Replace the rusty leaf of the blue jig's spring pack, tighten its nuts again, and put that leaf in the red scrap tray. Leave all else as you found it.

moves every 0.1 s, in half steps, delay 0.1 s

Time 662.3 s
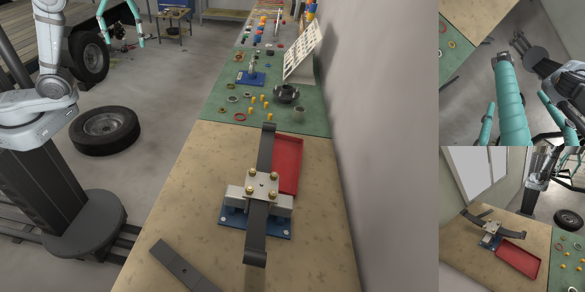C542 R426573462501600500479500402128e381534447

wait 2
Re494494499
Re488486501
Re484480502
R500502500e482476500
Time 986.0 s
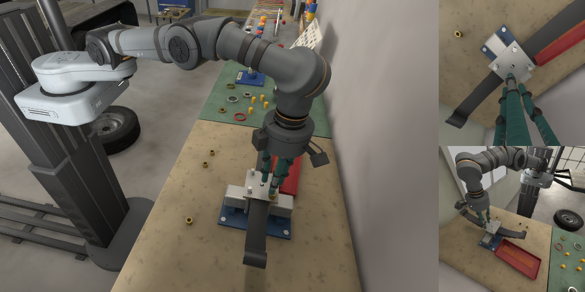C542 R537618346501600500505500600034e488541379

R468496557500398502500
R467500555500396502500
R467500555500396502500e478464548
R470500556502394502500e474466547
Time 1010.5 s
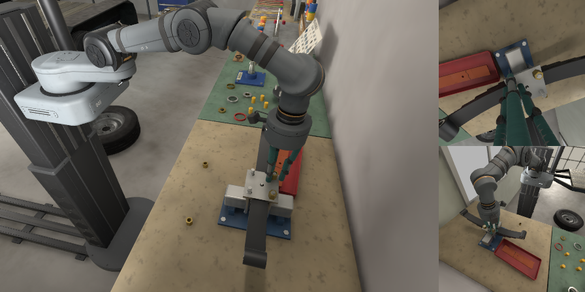C542 R544626357500600500534500406028e492537381

R500500498502390500500
R500500502502390500500
R498500502500390500500
R500500498500394500500
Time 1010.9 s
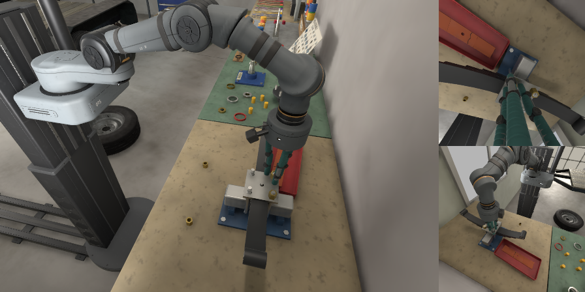C542 R544626357500600500588500453028e492535380

R500498500502406500500
R500500500502422500486
R500500500500452500500
R500500500500480500500
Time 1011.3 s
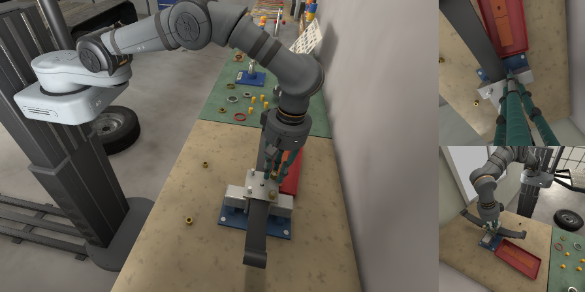C542 R544626357500600500598500522027e492534378

R500500500500494500500
hold
hold
hold
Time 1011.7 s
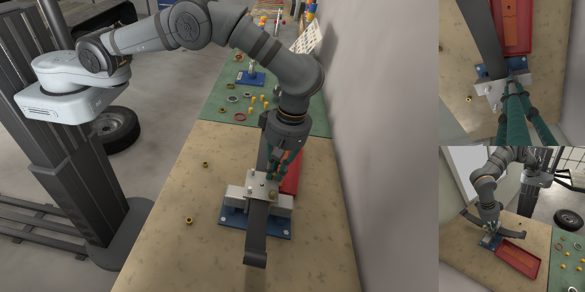C542 R544626357500600500595500531018e492534378

R498500500500536500500
R498500500500572500500
R500500500498594500500e505512513
R500500500498604502500
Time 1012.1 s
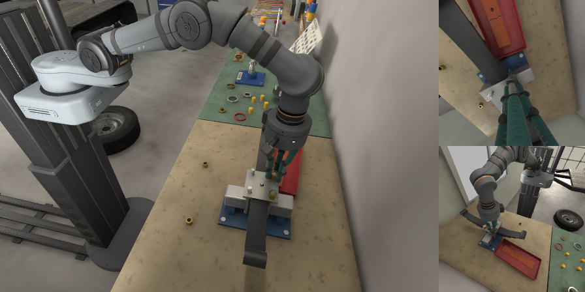C542 R544626357501600500600499496018e492534379

R500500500500608500500
R498500500500610500500
R498500500498610500500
R498500500498610500500
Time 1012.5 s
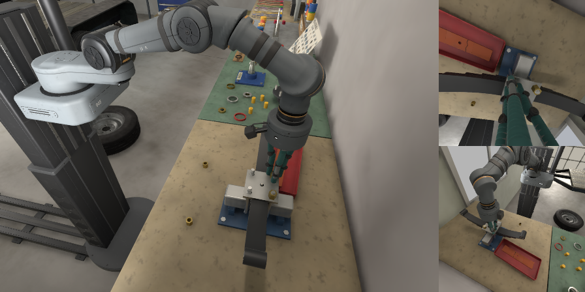C542 R544626357500600500565500424018e492536381

R498500500500610500500
R500500500500610500500e500522510
R500500500498610500500
R500500500498610500500
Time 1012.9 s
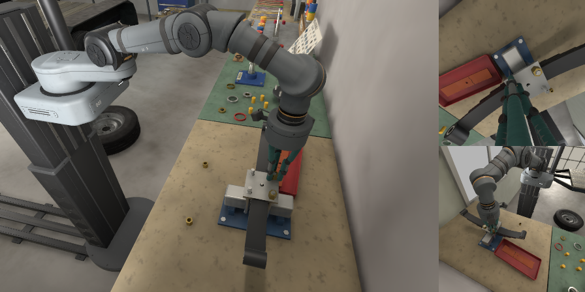C542 R544627357500600500487500401018e492539383

R500500500500610500500
R498500500500610500500
R498500500498610500500
R500500500498610500500
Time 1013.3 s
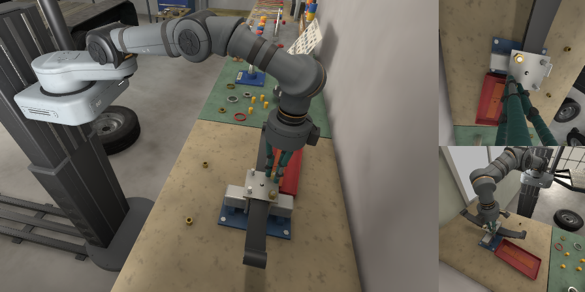C542 R544627357500600500418500443018e492542384

R500500500498610500500e501522506
R500500500498610500500
R500500500498610500500
R500500500498610500500
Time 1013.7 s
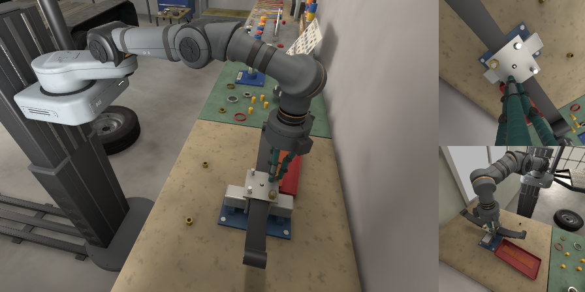C542 R544627357500600500406500533018e492547385

R500500500500610500500e498524502
R500500500498608500500
R500500500498610500500
R500500500498608500500
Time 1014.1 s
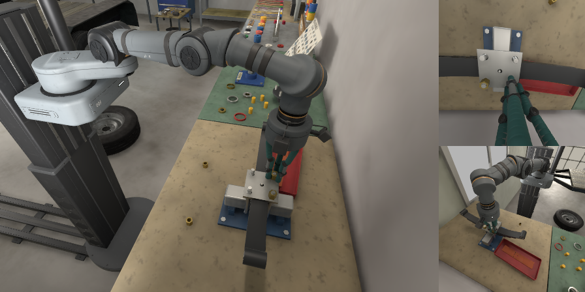C542 R544627357500600500452500588018e492551386

R500500500498598500500
R500500500500582500510
R500500500500546500500
R500500500500506500500
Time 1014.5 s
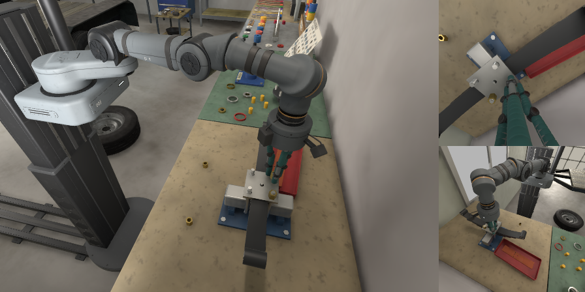C542 R544627357500600501517499599023e492555386

R500500500500466500500e497500503
R500500500500434500500
R498500502500410500500
R500500500500396500500
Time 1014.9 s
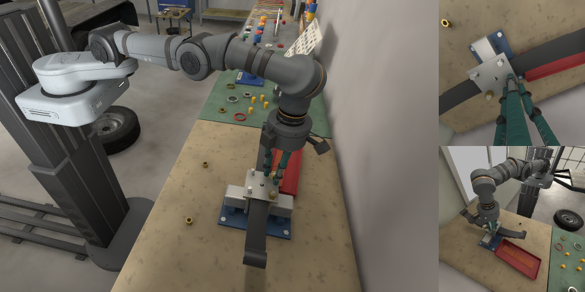C542 R544627357500600500475500597028e492553386

R500500500500392500500
R500500500500390500500e502484500
R500500500502390500500
R500500500502390500500
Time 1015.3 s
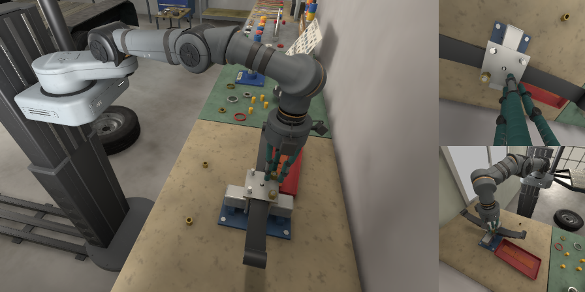C542 R544627357500600500417500556028e492550386

R500500498502392500500
R500500500502390500500
R500500500500390500500
R500498500500392500500e502486498
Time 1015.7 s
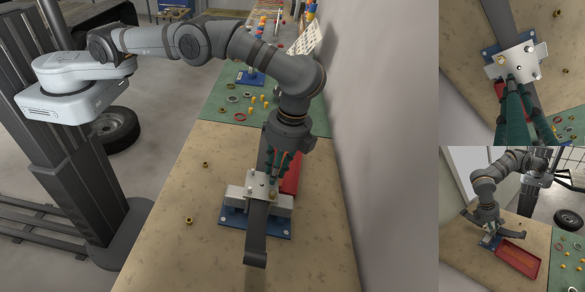C542 R544627357500600500406500466028e492544384

R500498500502390500500
R500500500502390500500
R500502498502390500500
R500500500500390500500
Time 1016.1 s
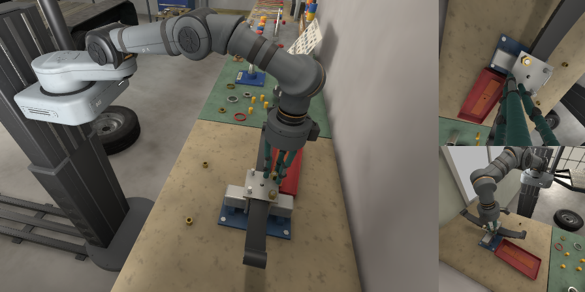C542 R544627357500600500453500412028e492541384

R500500500500390500500
R500498502502392500500e501492494
R498500498502392500500
R500500498500390500500
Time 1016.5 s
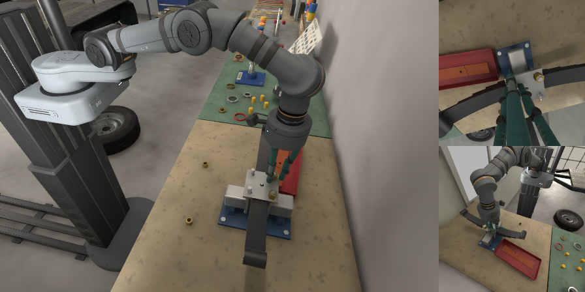C542 R544627357500600500534500406028e492538382

R500500500500390500500
R500500502500390502500
R500500500500390502500
R500500500502394500500
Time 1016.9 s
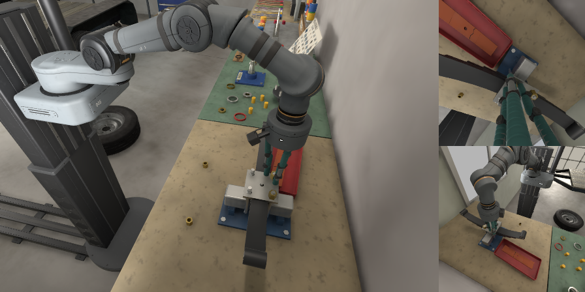C542 R544627357500600499593500463028e492535380

R500500498502406500500
R500500500502422500486
R500500500500452500500
R500500500500480500500
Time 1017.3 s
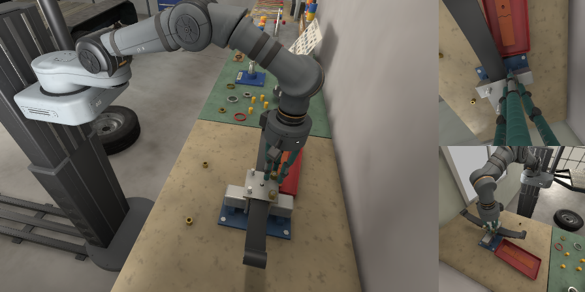C542 R544627357500600500596500529024e492534378

R500500500500494500500
hold
hold
hold
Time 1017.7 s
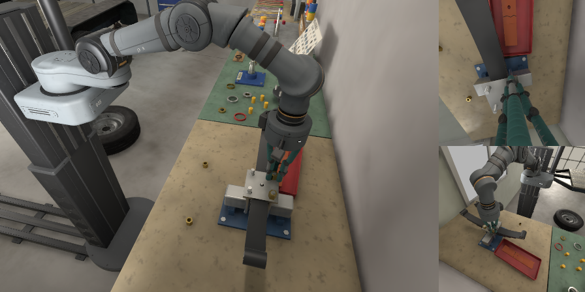C542 R544627357500600500595500531019e492534378

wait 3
R498500498
hold
hold
R498500498500536500500
R498500498500572500500
R498500498498594500500e505508511
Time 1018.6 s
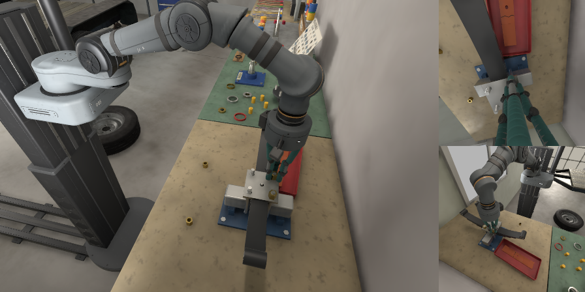C542 R544627357500600500598500521019e492534378

R498500498498606500500
R498500498498610500500
R498500498500610500500
R498500498500610500500
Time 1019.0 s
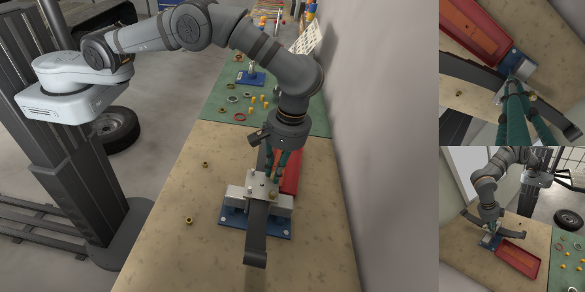C542 R544627357500600500585499448018e492535380

R498500498500610500500e502518510
R498500498500610500500
R498500498498610500500
R498500498498610502500
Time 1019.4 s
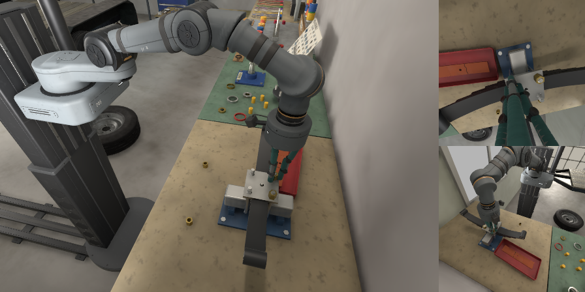C542 R544627357500600500508500400018e492539383

R498500498500610500500
R498500498500610500500
R498500498498610500500e502522508
R498500498498610500500
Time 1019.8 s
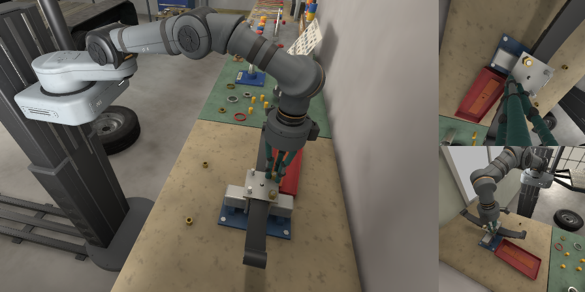C542 R544627357500600500439500420018e492541383

R498500498498610500500
R498500498498610500500
R498500498500612500500
R498500498500612500500e500524502
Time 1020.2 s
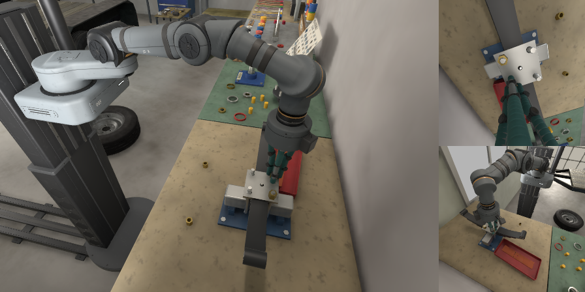C542 R544627357500600500400500491018e492545385

R498500498498610502500
R498500498498610502500
R498500498498610500500
R498500498498608500500
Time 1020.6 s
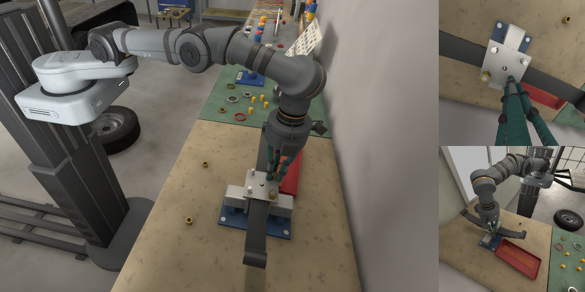C542 R544627357500600500428500569018e492550385

R498500498498608500500e502524502
R498500498498600500500
R498500498498584500510
R498500498500546500500
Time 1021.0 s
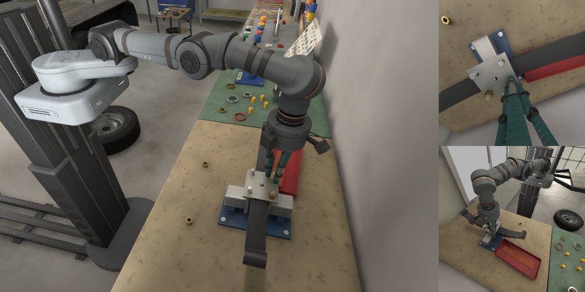C542 R544627357500600500499500600018e492554386

R498500498500504500500
R500500500500464500500
R503500503500434502500
R503500503500412500500e504490499
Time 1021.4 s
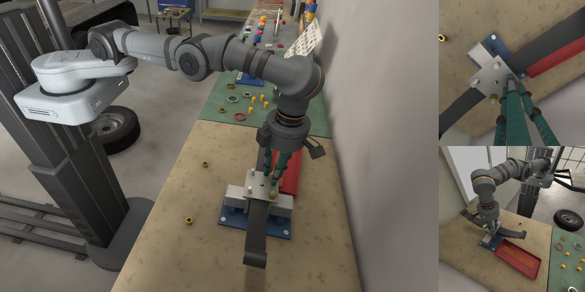C542 R543627356501600500507500600029e492555386

R500500500500398500500
R500500500500392500500
R500500500502390500500
R500500500502388500500
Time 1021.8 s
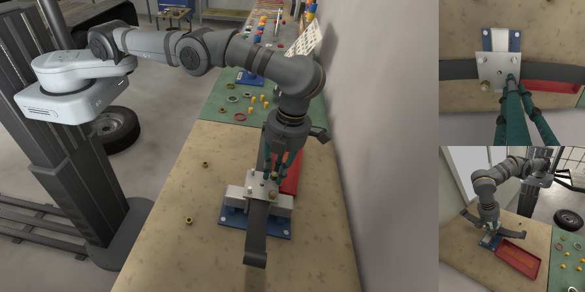C542 R543627356500600500431500572028e492550386

R500498498500390500500
R500500500500390500500
R500500502502390500500e501488496
R500500500502390500500
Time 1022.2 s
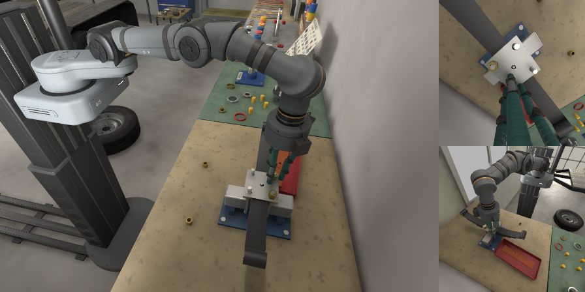C542 R543627357500600500400500507028e492546385

R500500500502390500500
R500500500500390500500
R500498498500392500500
R500500500502392500500
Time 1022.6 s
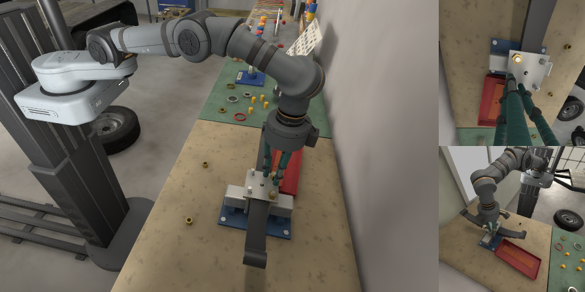C542 R543627356500600500428500430028e492542384

R500500500502390500500
R500500500500390500500
R500498500500390500500e503494495
R500500500500390502500
